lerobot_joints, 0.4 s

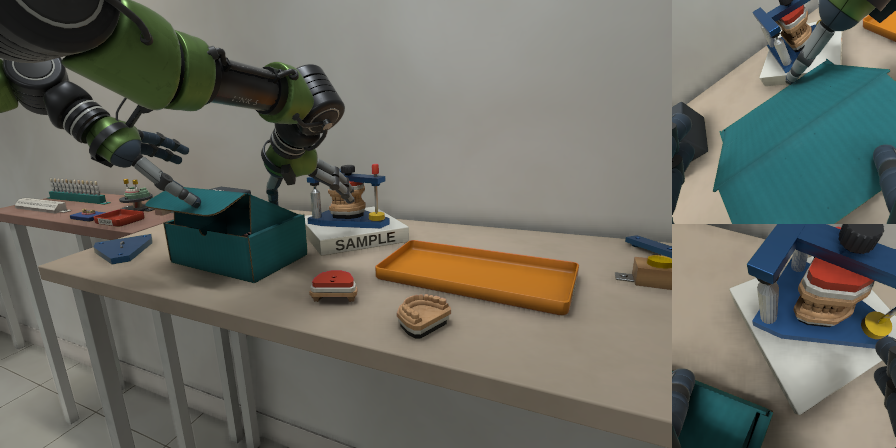R joints 4 20 60 50 -73 32, 690 -153 106, 64 17 -75, 40 -91 13, 126, tips 0 -75 145, 12 74 147, -12 74 146. L joints -26 -8 103 32 -61 48, 517 -23 175, 79 -20 -58, -49 -77 -40, 126, tips 0 76 145, 12 -74 146, -12 -74 147. Torso joints 827. Base. Camera 62 -630 287, 80 54 -29, 54 -84 -6
{"right_j1.pos": 4.1, "right_j2.pos": 20.2, "right_j3.pos": 59.8, "right_j4.pos": 49.9, "right_j5.pos": -73.0, "right_j6.pos": 31.9, "right_grip.pos": 100, "right_thumb_x.pos": 0.0, "right_thumb_y.pos": -75.5, "right_thumb_z.pos": 145.1, "right_index_x.pos": 11.5, "right_index_y.pos": 73.8, "right_index_z.pos": 146.7, "right_middle_x.pos": -11.5, "right_middle_y.pos": 74.3, "right_middle_z.pos": 146.4, "left_j1.pos": -26.1, "left_j2.pos": -8.4, "left_j3.pos": 103.1, "left_j4.pos": 31.6, "left_j5.pos": -60.7, "left_j6.pos": 47.8, "left_grip.pos": 100, "left_thumb_x.pos": 0.0, "left_thumb_y.pos": 75.7, "left_thumb_z.pos": 145.1, "left_index_x.pos": 11.5, "left_index_y.pos": -74.0, "left_index_z.pos": 146.1, "left_middle_x.pos": -11.5, "left_middle_y.pos": -74.0, "left_middle_z.pos": 146.6, "t1.pos": 827.3, "forward.pos": 0.0, "left.pos": 0.0, "turn_left.pos": 0.0}

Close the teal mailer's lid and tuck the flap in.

{"right_j1.pos": 3.9, "right_j2.pos": 20.1, "right_j3.pos": 59.7, "right_j4.pos": 49.2, "right_j5.pos": -72.8, "right_j6.pos": 31.8, "right_grip.pos": 100, "right_thumb_x.pos": 0.0, "right_thumb_y.pos": -74.6, "right_thumb_z.pos": 145.5, "right_index_x.pos": 11.5, "right_index_y.pos": 73.1, "right_index_z.pos": 146.7, "right_middle_x.pos": -11.5, "right_middle_y.pos": 74.2, "right_middle_z.pos": 146.4, "left_j1.pos": -25.6, "left_j2.pos": -7.2, "left_j3.pos": 99.0, "left_j4.pos": 32.6, "left_j5.pos": -58.4, "left_j6.pos": 45.6, "left_grip.pos": 100, "left_thumb_x.pos": 0.0, "left_thumb_y.pos": 74.7, "left_thumb_z.pos": 146.1, "left_index_x.pos": 11.5, "left_index_y.pos": -73.9, "left_index_z.pos": 146.2, "left_middle_x.pos": -11.5, "left_middle_y.pos": -73.5, "left_middle_z.pos": 146.8, "t1.pos": 827.0, "forward.pos": 0.0, "left.pos": 0.1, "turn_left.pos": 0.0}
